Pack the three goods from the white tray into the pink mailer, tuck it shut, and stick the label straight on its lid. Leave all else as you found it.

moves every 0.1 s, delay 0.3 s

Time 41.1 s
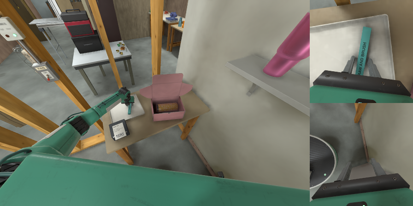C550 R600703258524590536586463534062e580621150 L441693402498597524600500508041e399621308 E507550

L500498499500500500497
L500498499
L500499499500500500497
hold
L500499499500500500497
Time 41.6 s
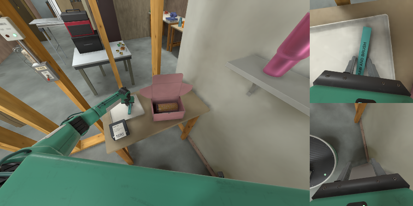C550 R600703258524590536586463534062e580621150 L441693402498597524600500508035e399621308 E507550

hold
L500498500500500500497
hold
L500499499500500500497
hold
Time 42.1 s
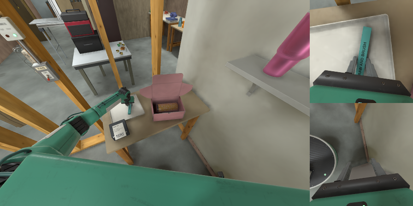C550 R600703258524590536586463534062e580621150 L441693402498597524600500508026e399621308 E507550

L500499499500500500497
hold
hold
L500499499500500500496
L500499499500500500508
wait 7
L501499499
hold
hold
hold
L500490499
L501480497500501500500
L507470490500505499500
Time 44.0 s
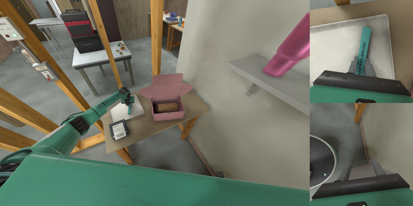C550 R600703258524590536586463534062e580621150 L441693402498597524600500508023e399621308 E507550

L514466480499510499500e481491497
L519466471497515498500
L523469465497518498500
L525473462497519498500
L525473462496519497500
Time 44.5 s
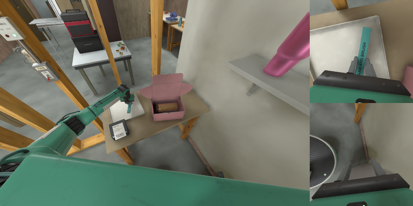C550 R600703258524590536586463534062e580621150 L445680397501597523600499498023e391617307 E507550

L525473462496520497500
L526473463496520497500
L527475466497519498500
L530478471497519498500
L534483479497519497500
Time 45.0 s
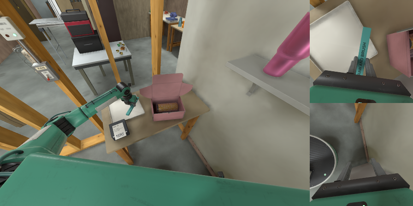C550 R600702258524590536586463534062e580621150 L458665378513598515593494464023e384615304 E507550

L538488487497519497500
L542493495498519497500
L545497501498519497500
L547500506499519497500
L548501507499519497500
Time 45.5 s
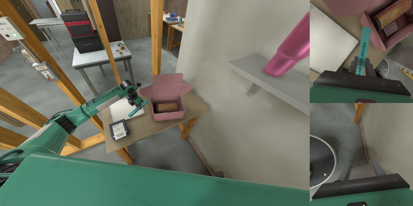C550 R600702258524590536586463534062e580621151 L475656367520598505575487435023e392615310 E507550

L548501508499519496500
L547501508499519496500
L547501508499519497500
L547501508499518497500
L544501506499517497500
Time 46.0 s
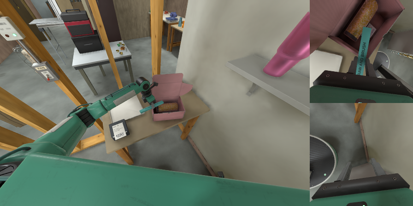C550 R600702258524590536586463534062e580621150 L500657370526596493547481414023e414615320 E507550

L539501506500515497500
L529500505500512498500
L519500502500508498500
L509499501500504499500
hold
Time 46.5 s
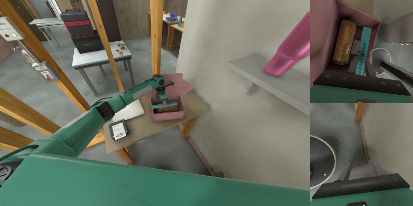C550 R600703258524590536586463534062e580621150 L523658375526595483517478404023e437610326 E507550

hold
hold
hold
hold
L498499499
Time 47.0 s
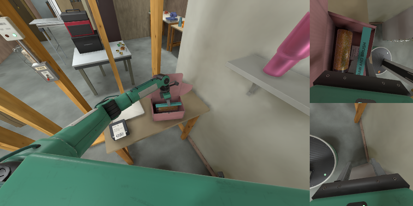C550 R600703258524590536586463534062e580621150 L527658375526595481511477403023e440609327 E507550

Le498496502
hold
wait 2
L499506497
L498515496
L498528496
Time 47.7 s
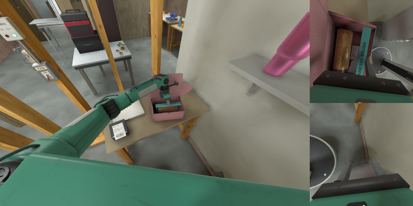C550 R600703258524590536586463534062e580621150 L527659375526595481511478403023e439609327 E507550

L499536497
L499541498
L499541499
L499535500
L499527499
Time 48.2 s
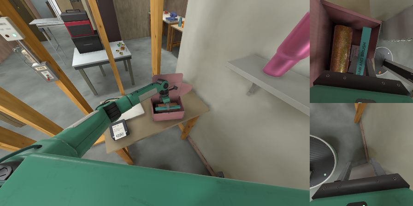C550 R600703258524590536586463534062e580621150 L526672374526595481511477403023e441614324 E507550

L499519500
L499514499
L499507499
L499502499
hold
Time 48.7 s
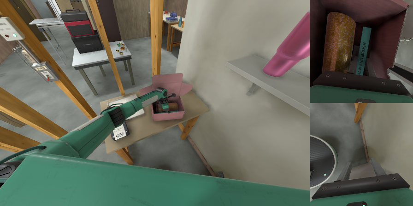C550 R600703258524590536586463534062e580621150 L526687374526595481511477403023e446618321 E507550

hold
hold
hold
R497496507500499501500 L499499499500500500510
R494492517501498502500 L499497499500500500509
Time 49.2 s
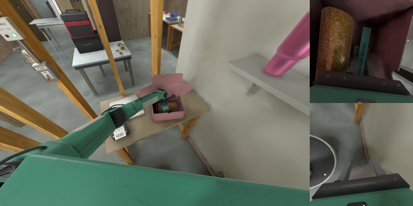C550 R600703258524590536586463534062e580621150 L526689374526595481511478403023e446618321 E507550

R491487529502497504500 L499490500
R489483538502495505500 L499481500
R487480545502494506500 L499468499
R485479548502494507500 L499458499500499500530e486488509
R485479548502495507500 L494451499501498499500
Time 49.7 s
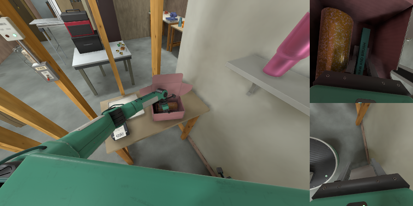C550 R597698269518590539586467538062e586627157 L526685374526595481511478403032e445617322 E507550

R485479548502494507500 L488451498502497498500
R484478548502494507500 L475457496504493496500
R485478548502494507500 L464465494506490494500
R484478548503494507500e510521550 L457470494507488493500
R485478548503494506500e507519552 L455472493508487493500
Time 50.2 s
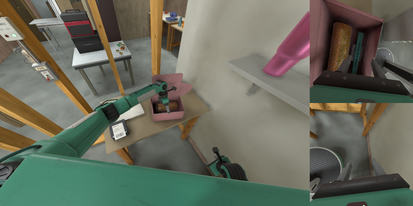C550 R590688292503590543586475545062e597639178 L523664374529595485515480403062e430613324 E507550

R485478548502494506500e506516554 L455473493508487493500
R486478548502494507500 L455473494508487493500
R485478548503494507500 L456472496508487493500
R486478548503494507500 L455473498508486493500
R485478548502494507500 L455474506508486492500
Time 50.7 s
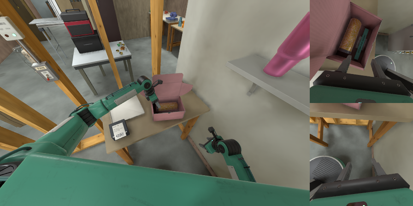C550 R582677318488588545583484554062e602648205 L501648371541591506535491407062e400615314 E507550

R486477548502495507500e496504555 L456476516508486492500
R486478548502495507500e493501554 L458479526508487493500
R486478548503494507500e493498553 L462484532508487493500
R486478547503494507500 L474493535508487493500
R486477547503494507500 L486503533507488494500
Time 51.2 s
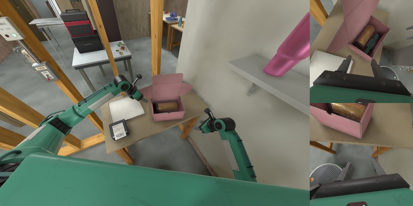C550 R574665344472584547578492562062e601650234 L478635375549582531557497418062e379612301 E507550

R487477547503494507500 L497507526506491496500
R491477547503494507500 L502508517504494497500
R498475546503494507500 L503504508
R508473544504493507500e497479546
R517473541505493507500
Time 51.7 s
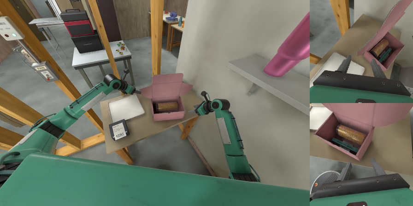C550 R567654370456577546571498570062e598645260 L468634391549572550572500430062e379615298 E507550

R521474539505492507500
R518475538506493506500
R511478536505494505500
R503484527504495504500
R499488518503497503500
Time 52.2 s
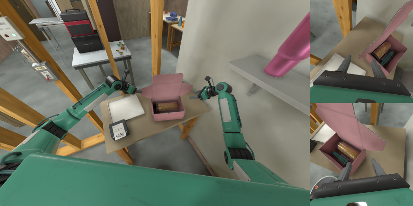C550 R574639395439566544559501580062e599633282 L469635392548571551573500431062e379615298 E507550

R498494508502499501500
hold
hold
hold
hold
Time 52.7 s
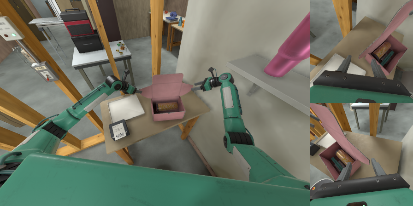C550 R574635404434561543555500584062e598626290 L469635392549571551573500431062e379615297 E507550

hold
L501499499
R500498498
L501499499
hold
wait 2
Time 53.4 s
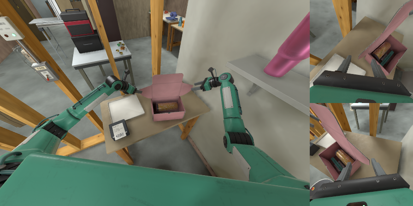C550 R574634404434561544555500583062e598626290 L469635392549571551573500431062e379615297 E507550

R497502501 L503502502
R493505504 L505506505
R489508508 L508511508
R487509510 L510513511
R486510510 L511514512501500500500
R487510509 L510513511
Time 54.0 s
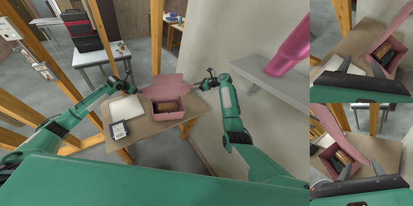C550 R571637406434561544555500583062e596626292 L471638395549571551573500431062e382617299 E507550

R489508507 L508511507
R493504504501500500488 L506507504500500500488
R497502497 L503503497
R499500491500500500488 L503499490501500501475
R500499487 L504499484
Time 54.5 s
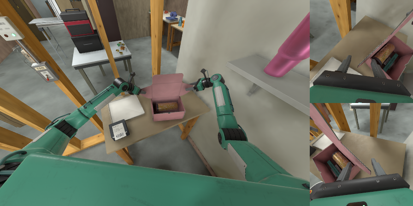C550 R565642411434561544555500584050e592625295 L476645400549571551573500431062e388619301 E507550

R498498485500500500488 L506499482500499500489
R496499484 L507499481
R493499485500499500488 L512499482500501499488e500502498
R493500486 L513499484
R494499488500500500484 L512500487500500500484
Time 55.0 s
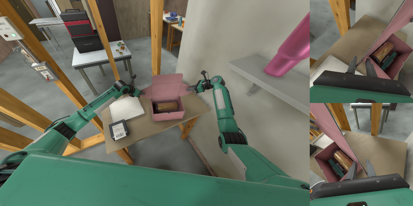C550 R565642405434561544555499583027e593629290 L477645393548571552573501432027e386621298 E507550

R495499491500501500500 L510500490500499500500
R499500495500502500500 L504500495500498501500
hold
R499499498500501500500 L502500498499499501500
R498500497500504500500 L503500497499496501500
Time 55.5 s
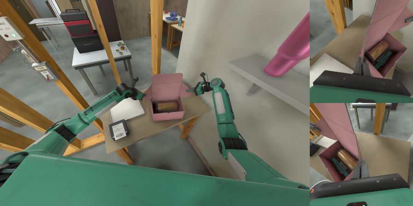C550 R562642400435561544556499583002e593633285 L482645387548570553574501433002e386623297 E507550

R497500496500508500500 L505500495499492501500
R495500494500512500500 L507500494499488501500
R494500494500515500500 L509501493499486501500
R493500494500517500500 L510501493499484501500
R493500494500517500500e482515486 L511501494499482500500
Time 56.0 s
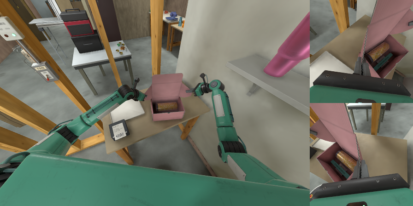C550 R562642399440561552565499576002e591637281 L484645386541570558581501442002e390626296 E507550

R492500494500518500500 L512501495499481500500
R492500495500519500500 L512501495499482500500
R491500496500519500500 L513501496499482500500
R491500496500519500500 L513501497499481500500
R491500497500518500500 L513501498499481500500
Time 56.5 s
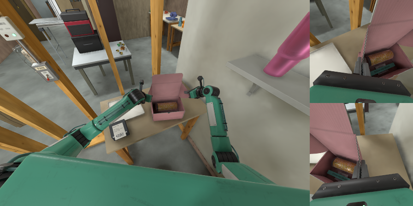C550 R558642396461561569587500550002e582645272 L489645384520570569596500472002e404635296 E507550

R491500497500518500500 L513502498499482500500
R492501496502517500500 L512503497501484500500
R493502494505514501500 L510505495504486500500
R496504491509509502500 L507508492508491501500e511506494
R498507489513504502500 L505511489512495502500e499507489
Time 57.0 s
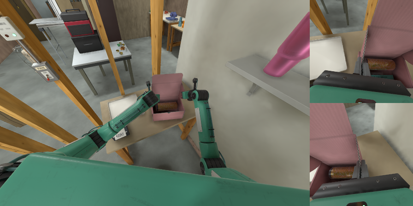C550 R554642394486560579599500517002e567650267 L495645383495568573600500506002e423640297 E507550

R500508487515501502500 L503513488514499502500
R500509487516500502500 L502515488515500502500
R500511487517500502500 L501516489516500502500
R500511488517500502500 L501517490516500503500
R500512488516499502500 L500517491516500503500
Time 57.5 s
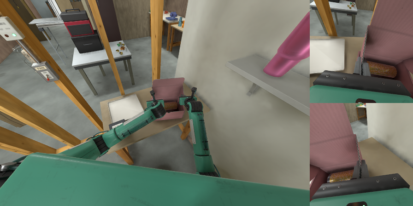C550 R554646389492538592600501508002e562656250 L498650378487549586599499515002e423644290 E507550

R500512489516499502500 L500517491516500503500
R500513490516499502500 L500518492516500503500e498503493
R500513491516500502500 L501518493515500503500
R499510493512500501500 L500515495512500502500
R499506495508499501500 L500510497508499502500
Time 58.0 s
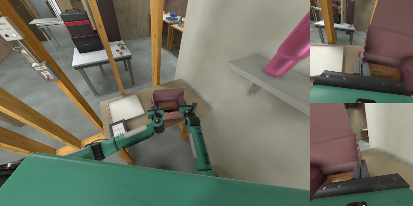C550 R554653384491507599600502509002e565658236 L498658374486519597599497515002e420647283 E507550

R499502497503499500500 L500506498
hold
hold
R500499499500500500500
hold
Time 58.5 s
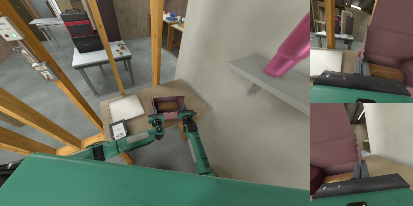C550 R554657382492492599600502508002e567658234 L498662373486505599599497514002e421648282 E507550

hold
hold
R499498499500500500520
hold
hold
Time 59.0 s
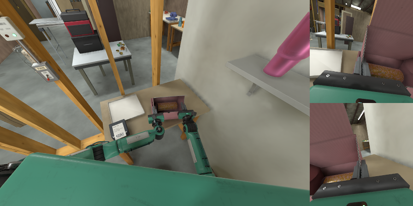C550 R555657382492492599600502508002e567658234 L498662373486505599599497514002e421648282 E507550

R500500499
R501501496
R501501487499499500500
R502500476498499501500
R505500465496498503500
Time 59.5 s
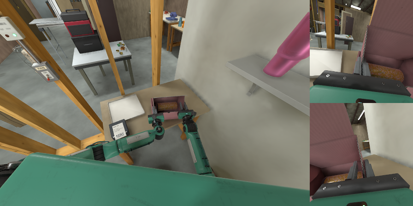C550 R555657382492492599600502508022e567658234 L498662373486504599599497514002e421648282 E507550

R507499462494496506500
R508498470491494509500
R508496480488492511500
R507495484487492512500
R508495485487492513500
